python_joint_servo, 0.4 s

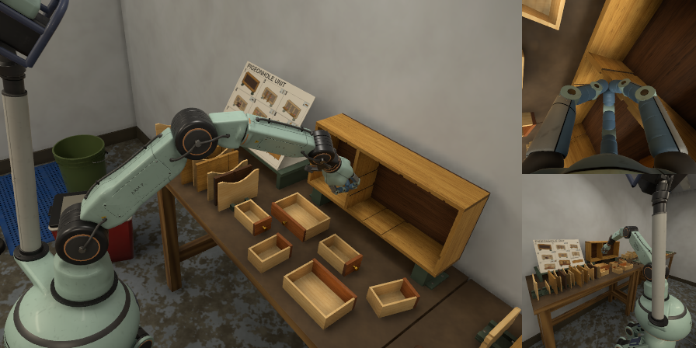R joints 30 36 65 29 35 -36, 675 -329 181, 63 -12 -77, 76 -14 64, 3, tips 0 -10 147, 8 4 146, -8 5 146. Torso joints 230. Base. Camera -318 -812 943, 62 54 -57, 68 -73 6
arm.servo_j([0.525, 0.629, 1.134, 0.501, 0.611, -0.629])
arm.gripper.move(0.003)
arm.move_thumb(0.000, -0.010, 0.147)
arm.move_index(0.008, 0.004, 0.146)
arm.move_middle(-0.008, 0.005, 0.146)
torso.move(0.230)
base.move(0.000, 0.000, 0.000)

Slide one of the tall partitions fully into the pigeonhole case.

arm.servo_j([0.526, 0.620, 1.153, 0.511, 0.600, -0.640])
arm.gripper.move(0.004)
arm.move_index(0.009, 0.006, 0.147)
